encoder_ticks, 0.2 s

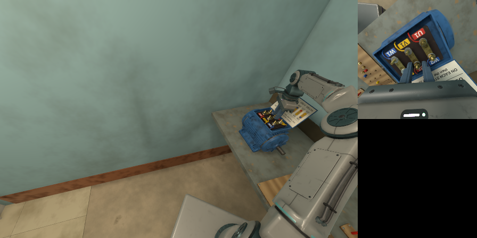R joints 28 54 40 61 -32 76 -92, 704 -108 206, 0 0 -100, 99 16 0, 22. Torso joints 545. Base. Camera -2 180 748, 64 26 -73, 38 -92 0
2366,2662,2502,2737,1680,2907,999,22,545,0,0,2048

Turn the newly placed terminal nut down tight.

2389,2681,2562,2736,1628,2924,658,22,545,0,0,2048
